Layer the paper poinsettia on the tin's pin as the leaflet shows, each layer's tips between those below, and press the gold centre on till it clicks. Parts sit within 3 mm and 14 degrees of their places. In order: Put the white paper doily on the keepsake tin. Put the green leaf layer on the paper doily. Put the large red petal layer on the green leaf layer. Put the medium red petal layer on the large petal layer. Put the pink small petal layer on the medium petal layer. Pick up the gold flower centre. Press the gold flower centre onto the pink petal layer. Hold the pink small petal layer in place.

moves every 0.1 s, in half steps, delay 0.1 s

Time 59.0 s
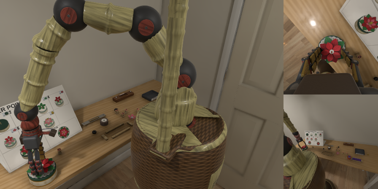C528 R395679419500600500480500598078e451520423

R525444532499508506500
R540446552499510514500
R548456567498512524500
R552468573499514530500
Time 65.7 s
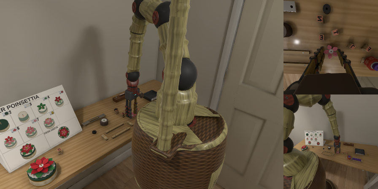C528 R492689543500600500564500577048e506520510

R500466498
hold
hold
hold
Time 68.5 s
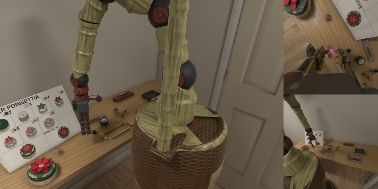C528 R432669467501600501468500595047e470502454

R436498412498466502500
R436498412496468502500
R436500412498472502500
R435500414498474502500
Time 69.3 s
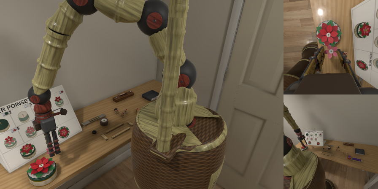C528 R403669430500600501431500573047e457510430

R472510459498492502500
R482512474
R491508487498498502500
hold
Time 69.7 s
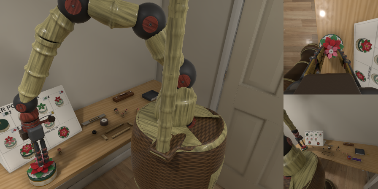C528 R395672420500600500427500568047e453515424

hold
R504494500500500500500
R504496500
hold
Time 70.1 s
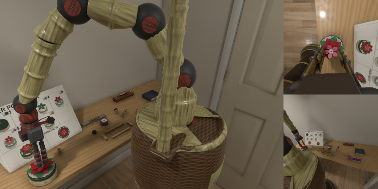C528 R395673419500600499427500568047e453516424

hold
R504496502
R506496505
hold
hold
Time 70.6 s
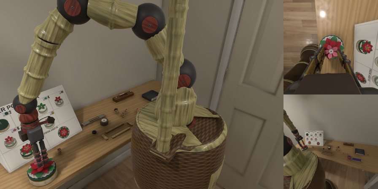C528 R395673420500600499426500568047e453515424

hold
R502498500
R500502500
R500506500
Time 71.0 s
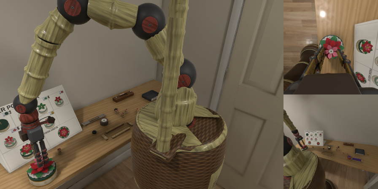C528 R395673420500600500426500568047e453516424

R502506500
R504508500
R504508500
R504506500
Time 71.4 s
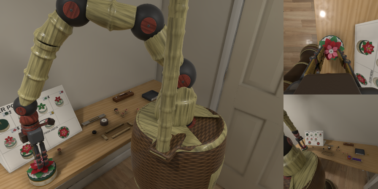C528 R395676420500600500426500568047e452517424

R502502500
R502502500
R504502500
R504504500
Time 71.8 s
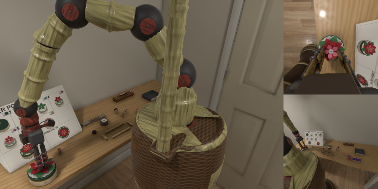C528 R395677420500600500426500568047e451519424

R502502500500500500511
hold
hold
hold
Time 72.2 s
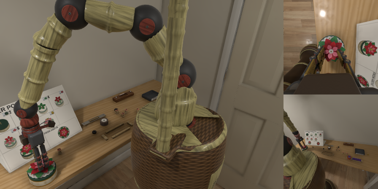C528 R395678420500600500426501568048e451520424

hold
hold
hold
hold
R507476509
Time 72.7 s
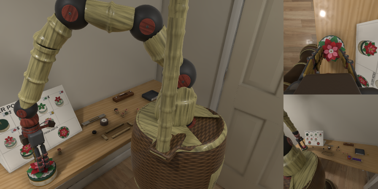C528 R395678420500600500426500568058e451520424

R514456519500504502472
R526446541499508510500
R539452562500512518500
R542462570499514528500
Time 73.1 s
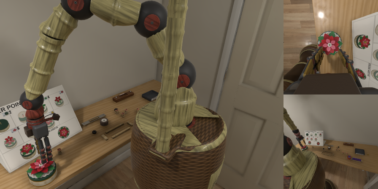C528 R399669428493600500431495572058e459509429

R540474568501514532500
R535484559501512528500
R528488551502512524500
R527490553504512524500
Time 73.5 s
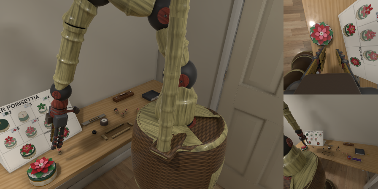C528 R406665440473596502439482577034e467503435

R534490563503514528500
R542490574505516533500
R546490574505518535500
R545492576507518533500
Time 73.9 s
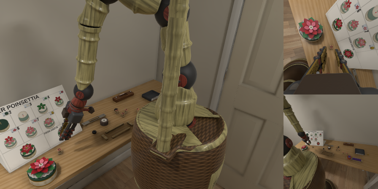C528 R415663455450586509457466583030e475502443

R549494583508522525500
R554494591507526517500
R558496596505526509500
R559498600502528502500
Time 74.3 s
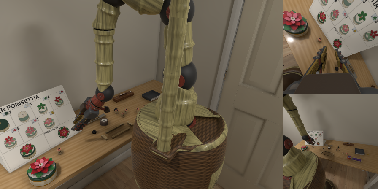C528 R425662471441578520474458587030e479504451

R561500600500532500500
R564502598500534500500
R564502598498534500500
R562500598498536502500
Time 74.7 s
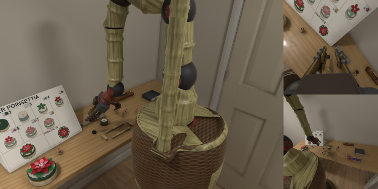C528 R438663492446578532495459591030e484505462

R562500598498538502500
R564502596496538502500
R566500596496536504500
R568500596498536504500
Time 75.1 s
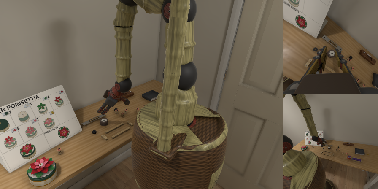C528 R452664512454578542520463591030e491506473

R568500596500536504500
R568500594498536504500
R570502591498536504500
R570500591499536506500
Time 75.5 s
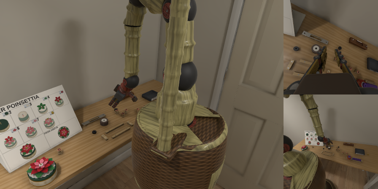C528 R468664535464577552547467582030e502507486

R572500589499534506500
R575502587500534504500
R575502585500532504500
R573500587501532506500
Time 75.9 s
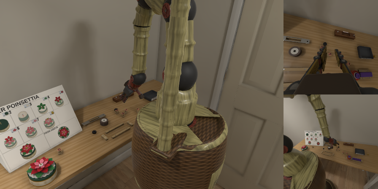C528 R482665551472576558565470570030e509509492

R573502587501532506500
R573502585501530506500
R573502585501528506500
R573502587501528506500
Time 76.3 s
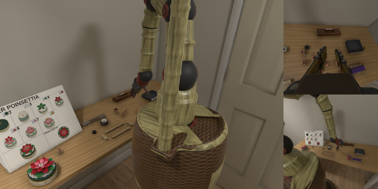C528 R498666570481575564580475554030e518513500

R571502587501526506500
R569504586502524504500
R569504586496522504500
R567504584488520501500
